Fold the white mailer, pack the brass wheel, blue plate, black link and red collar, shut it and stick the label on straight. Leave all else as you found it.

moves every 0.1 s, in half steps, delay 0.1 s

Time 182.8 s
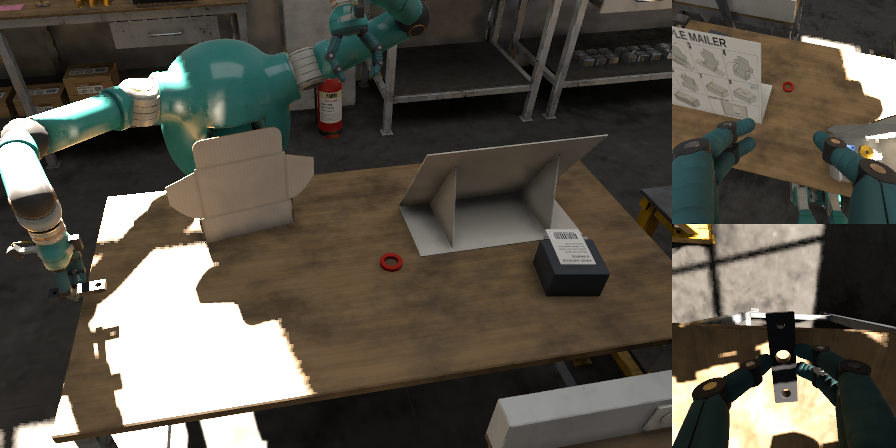C542 R371706437498600502468498595023t500479645i512519646m488519646e332659499 L515638539520582446407500464063t500541645i512461647m488461646e553632608

R517490611498462501500
R518490611500462500500
R518492611500464500500
R518490609500464500500
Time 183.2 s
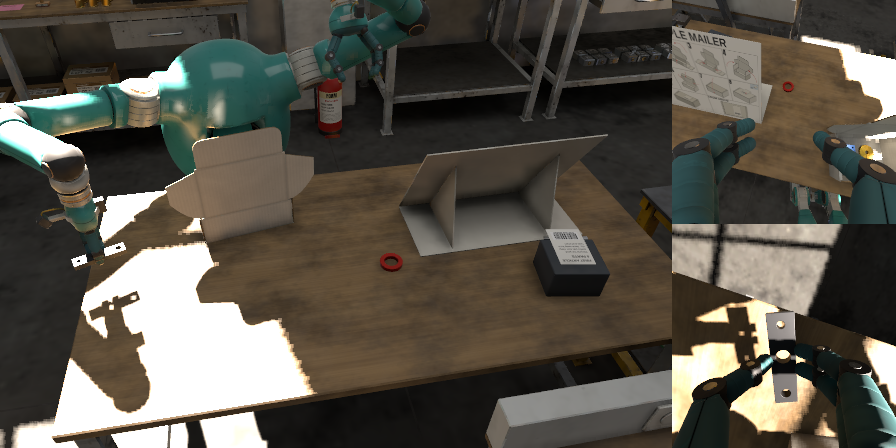C542 R375704461498600498444500583023t500479645i512519646m488519646e319655510 L515638539520582446407500464063t500541645i512461647m488461646e553632608

R518490611497462499500
R522490609497460499500
R529490606500460500500
R548488594500460500500
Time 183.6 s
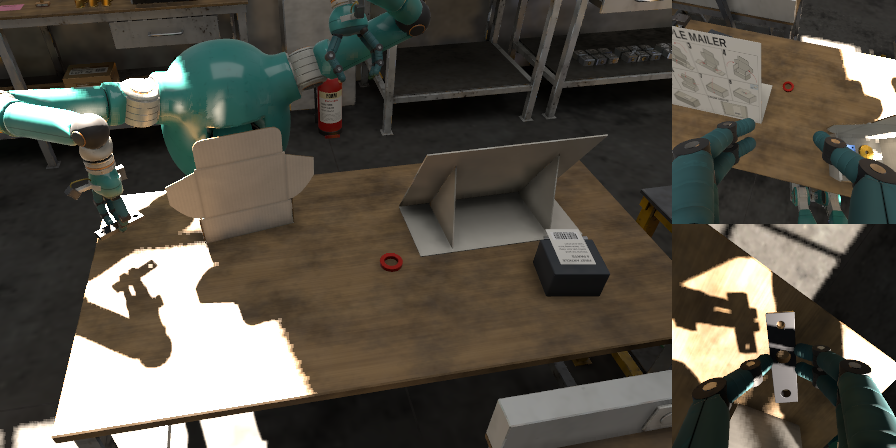C542 R379703485498600495423502564023t500479645i512519646m488519646e312652518 L515638539520582446407500464063t500541645i512461647m488461646e553632608

R567490583498460501500e530492466
R586490566498460501500
R597490552500460500500
R602490543500460500500
